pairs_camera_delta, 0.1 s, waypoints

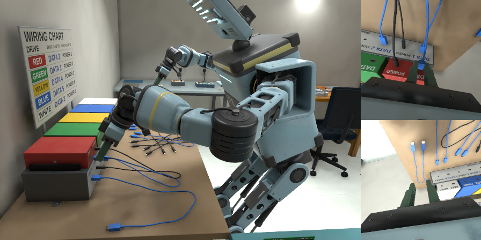R -147 -193 1341, -54 81 23, 11 34 -93, 28. L -244 108 721, -54 81 24, 9 34 -94, 16. Base. Camera 1288, 5 -94 -34

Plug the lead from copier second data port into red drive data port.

R: position x=+0 y=+1 z=-1 rotation rx=+0.0 ry=+0.2 rz=-0.4 | L: position x=-7 y=+0 z=+0 rotation rx=+0.0 ry=+0.1 rz=+0.0 grip=-16 | base forward=+0 left=+0 turn_left=+0.0
